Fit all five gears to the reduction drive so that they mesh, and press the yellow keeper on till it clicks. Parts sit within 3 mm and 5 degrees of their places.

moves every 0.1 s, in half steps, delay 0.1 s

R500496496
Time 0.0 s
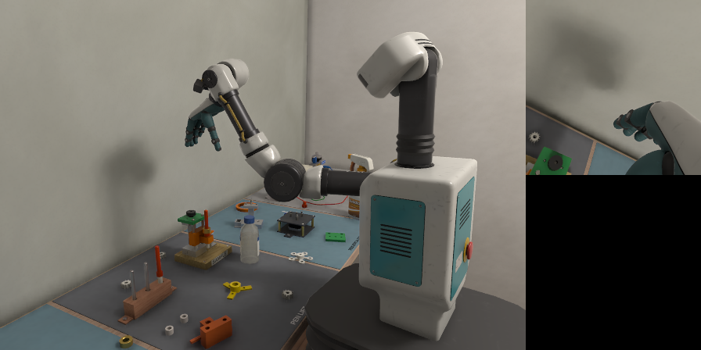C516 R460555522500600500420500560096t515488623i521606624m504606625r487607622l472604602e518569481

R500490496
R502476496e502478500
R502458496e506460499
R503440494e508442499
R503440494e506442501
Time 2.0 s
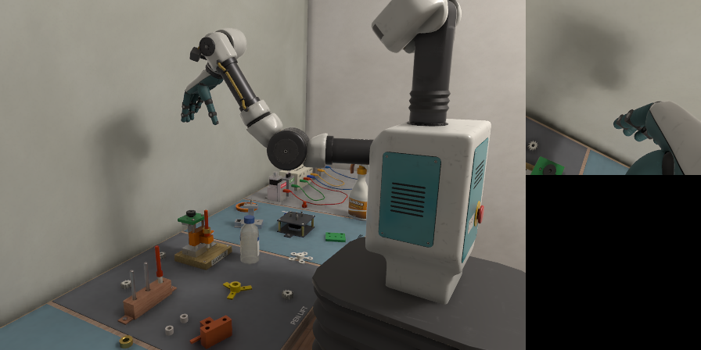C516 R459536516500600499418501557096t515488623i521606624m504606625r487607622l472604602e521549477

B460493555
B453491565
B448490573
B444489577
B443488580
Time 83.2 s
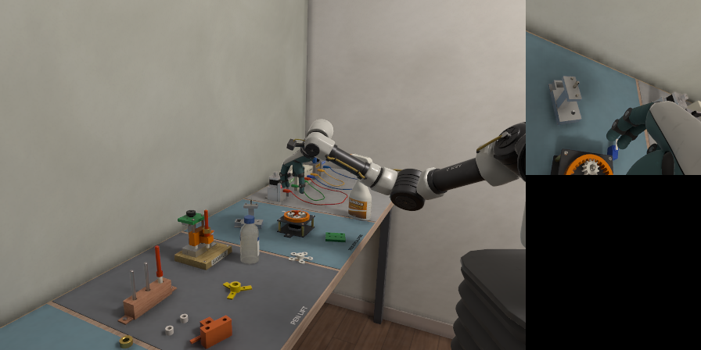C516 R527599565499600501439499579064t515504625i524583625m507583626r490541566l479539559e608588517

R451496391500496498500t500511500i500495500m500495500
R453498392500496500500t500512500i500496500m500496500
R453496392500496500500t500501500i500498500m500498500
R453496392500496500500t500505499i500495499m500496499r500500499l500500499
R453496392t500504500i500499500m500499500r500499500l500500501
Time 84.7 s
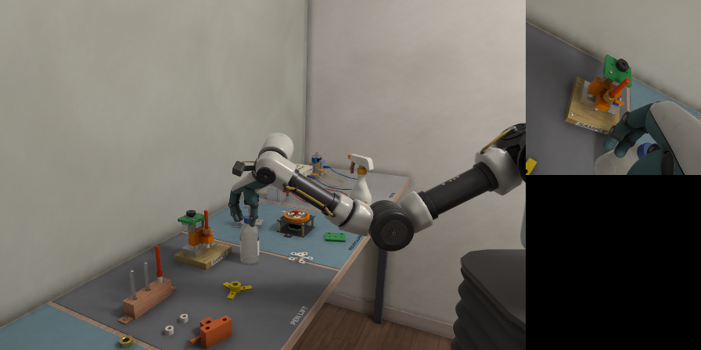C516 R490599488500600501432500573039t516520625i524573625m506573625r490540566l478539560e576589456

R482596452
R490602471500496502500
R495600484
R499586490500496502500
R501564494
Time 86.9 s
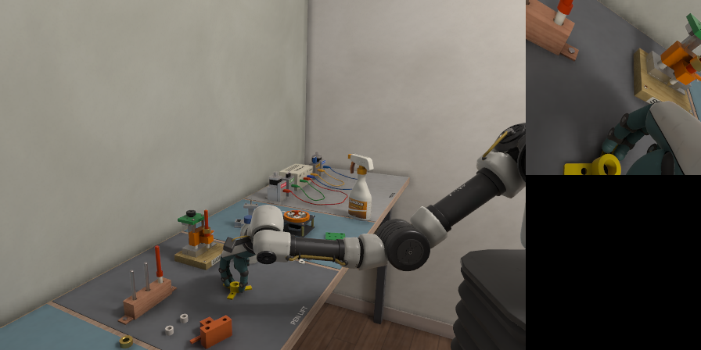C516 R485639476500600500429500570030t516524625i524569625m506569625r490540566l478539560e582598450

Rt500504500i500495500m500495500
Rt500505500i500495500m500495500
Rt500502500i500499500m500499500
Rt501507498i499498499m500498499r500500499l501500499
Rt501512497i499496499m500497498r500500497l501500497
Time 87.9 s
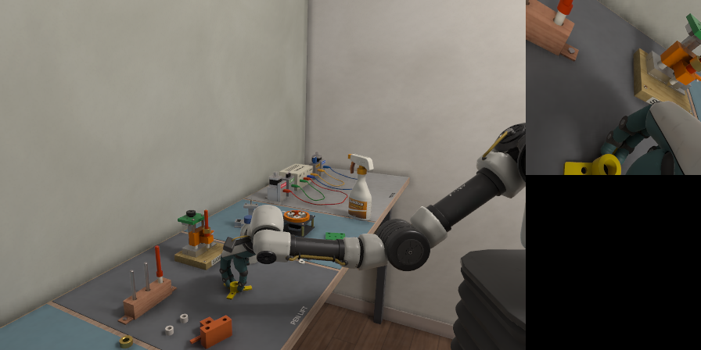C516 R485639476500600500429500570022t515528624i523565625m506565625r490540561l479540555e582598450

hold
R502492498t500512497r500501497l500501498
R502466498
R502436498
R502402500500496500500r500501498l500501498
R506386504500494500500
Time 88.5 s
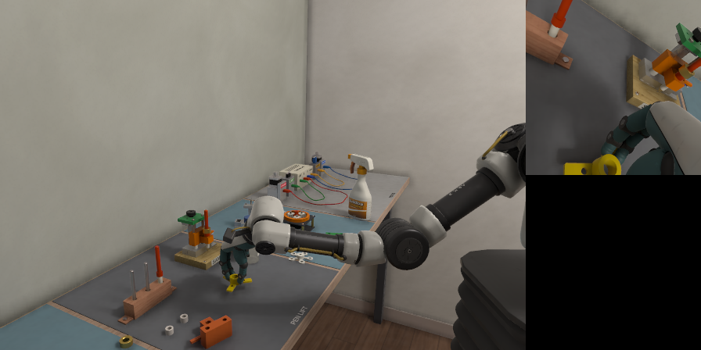C516 R485631477500600500429500570022t515528624i523565625m506565625r490541558l479541553e582597450

R509374515500494500500
R514378523500494500500r499502499
R522388542500494500500
R531402561500492500500
R541432584500494498500
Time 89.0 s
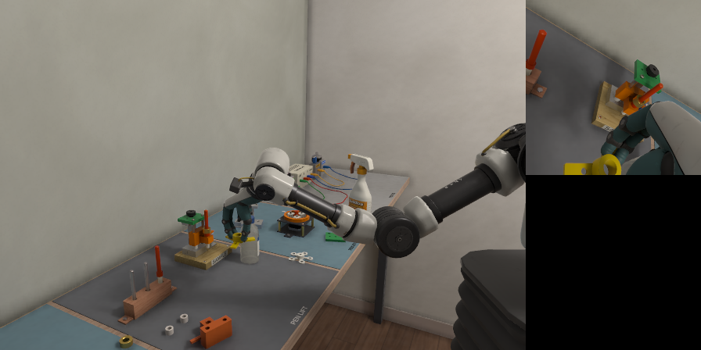C516 R488604483499600500425500566022t514528624i523565625m506565625r490543556l478542551e577591453

R548462598500494498500
R553486607500494500500
R553494609500492500500
R555496609500494500500
R553496607500494500500
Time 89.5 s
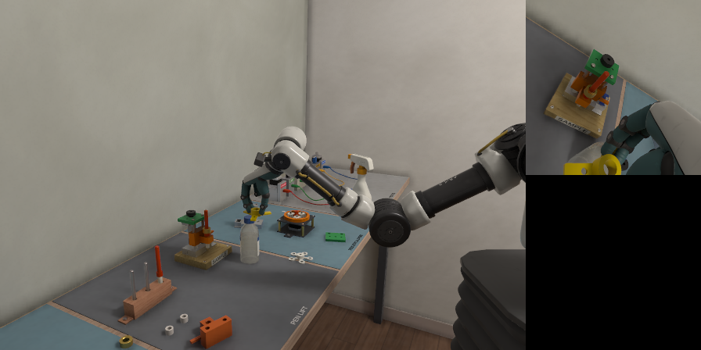C516 R499597508500600500421500562022t514528624i523565625m506565625r490543556l478542551e581594472

R555496609500494500500
R555496611502492500500
R553496609500494500500
R553496609500494500500
R555494609500494500500
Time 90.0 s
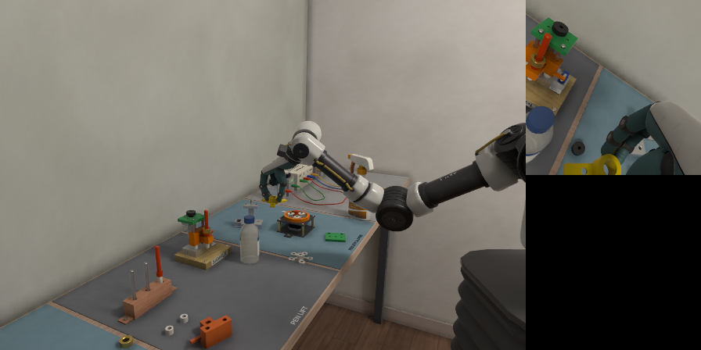C516 R513597538500600500418500557022t514528624i523565625m506565625r490543556l478542551e596593503

R555496609500494500500
R555496609500494500500
R553500607500494500500
R551514603502494502500
R548534596502494502500
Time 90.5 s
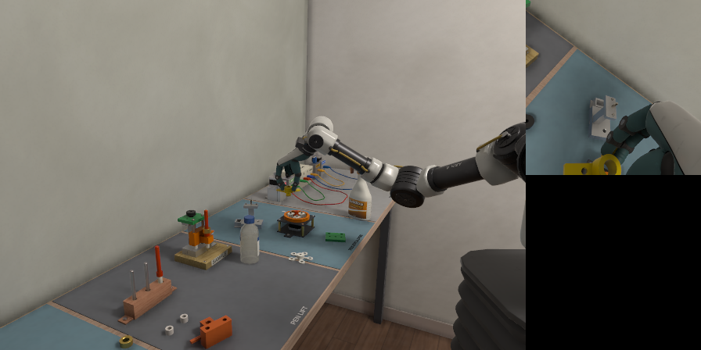C516 R525598563501600500415501553022t514528624i523565625m506565625r490543556l478542551e610585520

R538564576500494500500
R526582550500494500500
R512584523500494500500
R507568509
R502538498
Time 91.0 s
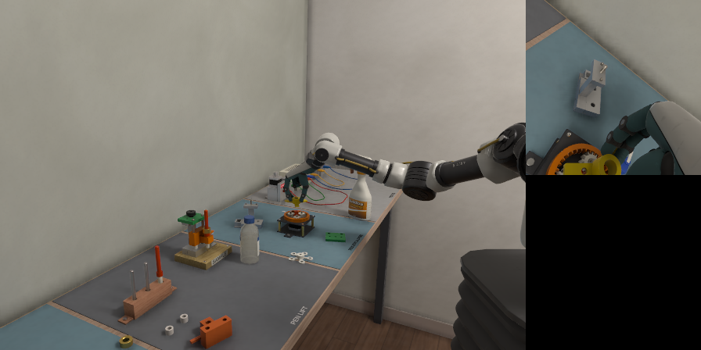C516 R532615577501600499412501548022t514528624i523565625m506565625r490543556l478542551e621583526

R502514496
hold
hold
hold
R504500496502496502500
R504504496502494502500
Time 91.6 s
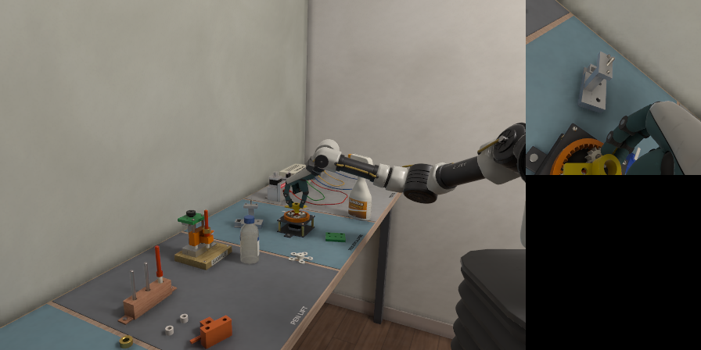C516 R532619577500600500412500548022t514528624i523565625m506565625r490543556l478542551e621585525

R506510497500496502500
R502512496
R502514496
R500512496
R502506498
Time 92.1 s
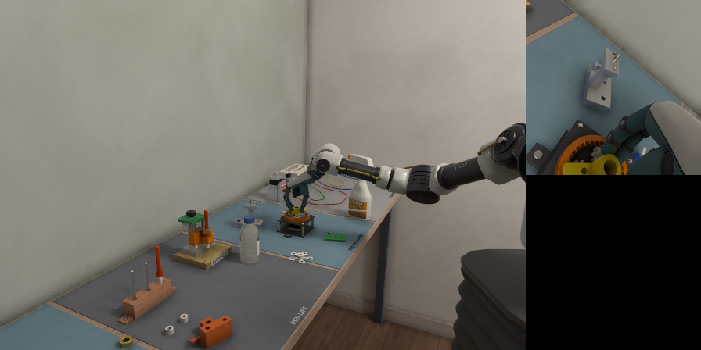C516 R532623577499600500411499546022t514528624i523565625m506565625r490543556l478542551e623586525

hold
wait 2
R502502496
R502510496
R502514496
R502518496
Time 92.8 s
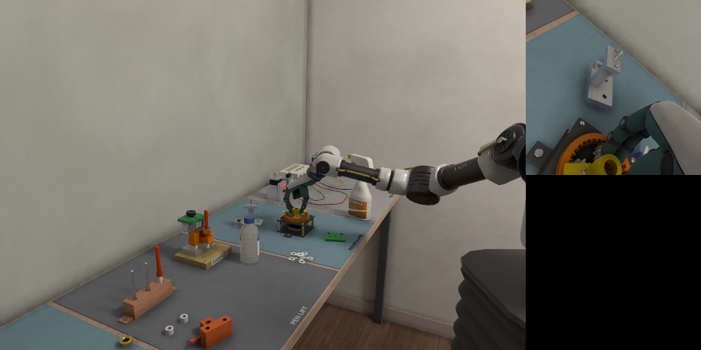C516 R532624577499600500411499546022t514528624i523564625m506564625r490543556l478542551e623586525

R502524498
R502530498
hold
hold
hold
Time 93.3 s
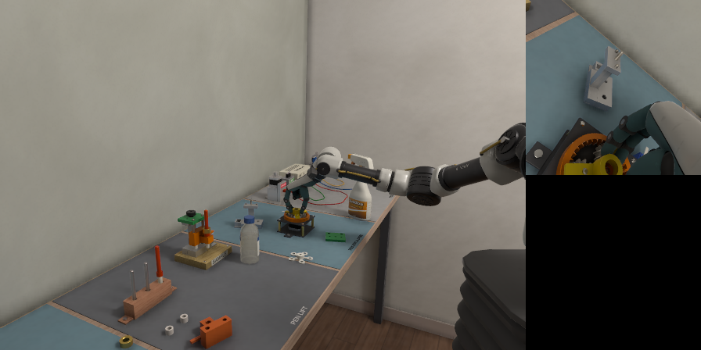C516 R532624577498600501411497546021t514528624i523564625m506564625r490543556l478542551e622587524

R502534496
R502538496
hold
hold
R502528496
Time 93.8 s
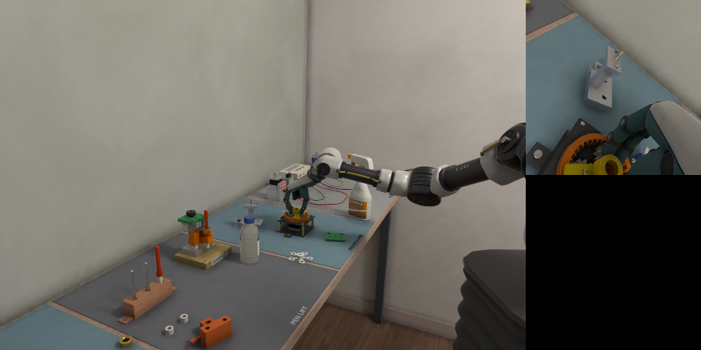C516 R532624577497600501411497546021t514527624i523563624m506563624r490543556l478542551e622587524

R504520496
R504512496
R504504496498500496500
R502496496
R502488496
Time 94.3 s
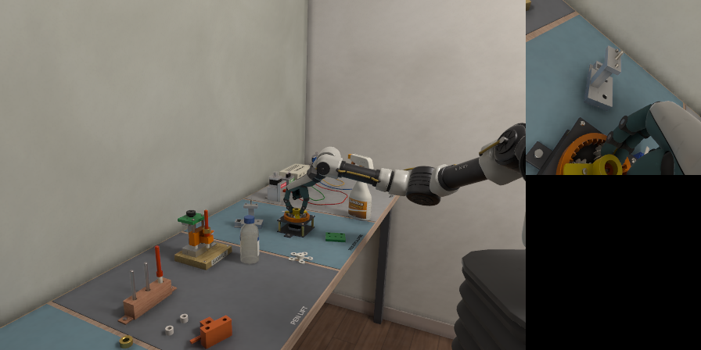C516 R532624577498600500411498546021t514527624i523564625m506564624r490543556l478542551e622586525

R503488494
Rt502511498i500495499m500496499
Rt502512497m500495498
Ri499494499
Rt501512497m500494498
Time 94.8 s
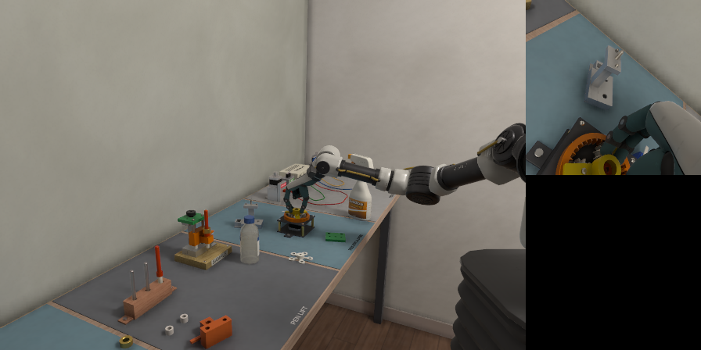C516 R532624577499600500411499546022t514527625i524564626m506565625r490543556l478542551e623586525

R502492496t501506499i499497499m500497499
Rt500499500i501500500m500499500
Rt500498500i501502500m500502500
R502494496t500496500i500504500m500504500
Rt500491500i500510500m500511500r500499502l500499501
Rt501488500i500513500m500513500r501496503l501498503
Rt501491500i500510500r500499505l501498505
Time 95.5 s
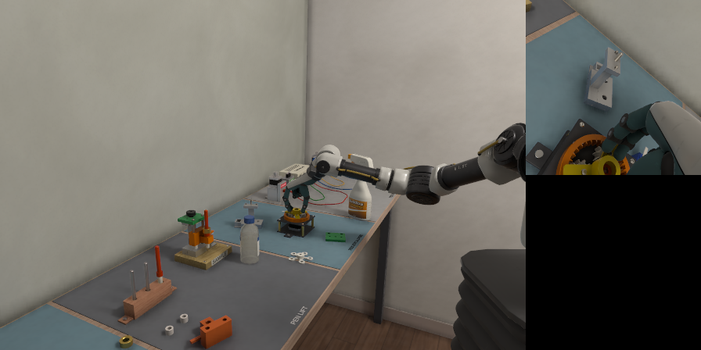C516 R532623577499600500411499546037t514520625i524572626m506573626r490542557l478541552e623586525

Rt501496500r500499503
Rr500501505
Rl500500502
Rr500501503
Rr500500502l500500502
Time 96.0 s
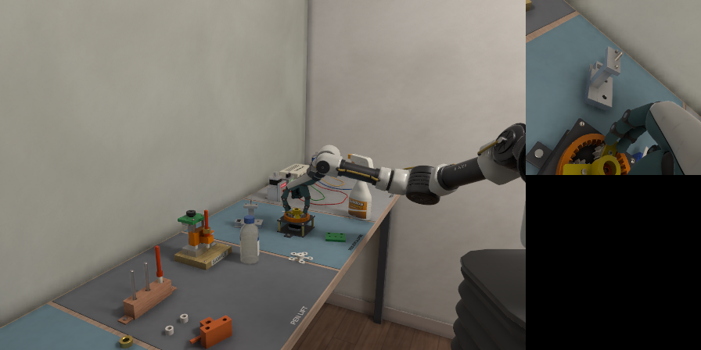C516 R532623577499600500411499546051t515514625i524579626m506580626r490541564l478539557e623586525

hold
Rl500500502
R502484498r500499501
R502462498
R502438498l501500500
R502426496
R502426496
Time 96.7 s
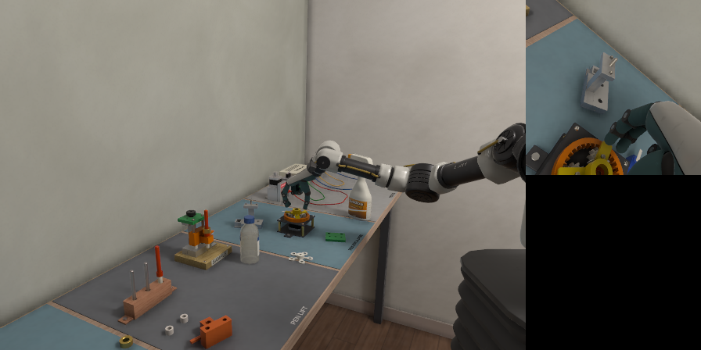C516 R532618577499600500411499546051t515514625i524579626m506580626r490540566l478539560e623584526

R502438496500500498500
R502456498
hold
hold
hold
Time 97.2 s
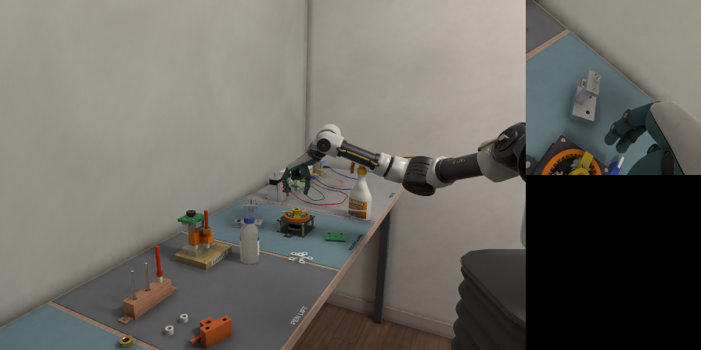C516 R532605577500600500411500546051t515514625i524579626m506580626r490540566l479539559e621580528

R502496496
hold
hold
hold
hold
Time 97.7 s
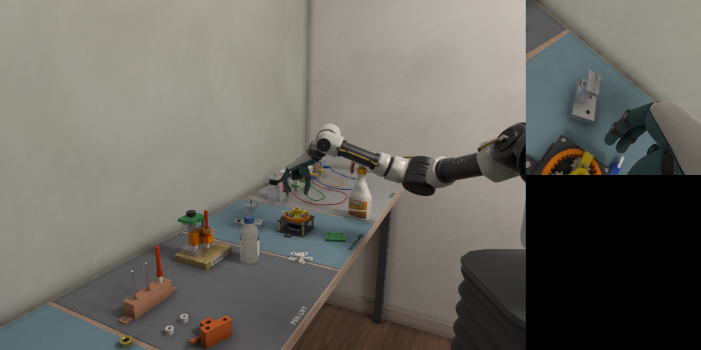C516 R532605577500600500411500546051t515514625i524579626m506580626r490540566l479539559e621580528

hold
hold
hold
hold
hold
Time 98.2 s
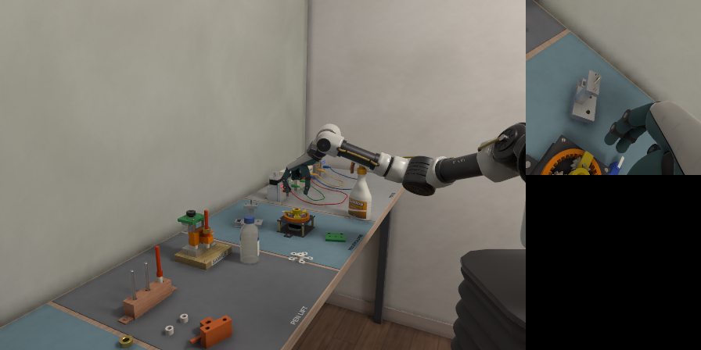C516 R532605577500600500411500546051t515514625i524579626m506580626r490540566l479539559e621580528

done
